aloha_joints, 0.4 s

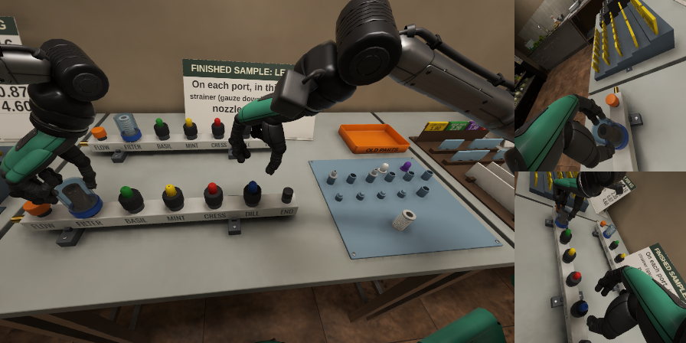R joints 90 66 -59 136 83 -78 34, 400 -125 177, -1 0 -100, 82 57 -1, 42, tips 15 18 124, 24 75 125, 7 75 125, -10 40 66, -21 39 59. L joints 130 31 -121 99 100 -107 156, 481 204 117, 0 -1 -100, 16 -99 1, 42, tips 17 -18 125, 24 -76 125, 6 -74 125, -10 -43 56, -22 -42 51. Torso joints 220. Base. Head -19 36. Camera 149 -29 408, 67 -26 -69, -32 -95 5
[2.270, 0.548, -2.119, 1.732, 1.749, -1.867, 2.720, 0.44, 0.017, -0.018, 0.125, 0.024, -0.076, 0.125, 0.006, -0.074, 0.125, -0.010, -0.043, 0.056, -0.022, -0.042, 0.051, 1.564, 1.159, -1.031, 2.369, 1.452, -1.359, 0.602, 0.44, 0.015, 0.018, 0.124, 0.024, 0.075, 0.125, 0.007, 0.075, 0.125, -0.010, 0.040, 0.066, -0.021, 0.039, 0.059, 0.220, 0.000, 0.000, 0.000, -0.330, 0.620]

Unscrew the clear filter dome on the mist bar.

[2.324, 0.625, -2.135, 1.899, 1.579, -1.757, 2.469, 0.54, 0.017, -0.012, 0.124, 0.025, -0.083, 0.125, 0.006, -0.081, 0.125, -0.010, -0.042, 0.057, -0.022, -0.041, 0.052, 1.563, 1.159, -1.031, 2.370, 1.451, -1.358, 0.603, 0.44, 0.015, 0.018, 0.124, 0.024, 0.075, 0.126, 0.007, 0.076, 0.125, -0.010, 0.041, 0.066, -0.021, 0.039, 0.059, 0.221, 0.000, 0.000, 0.000, -0.330, 0.620]
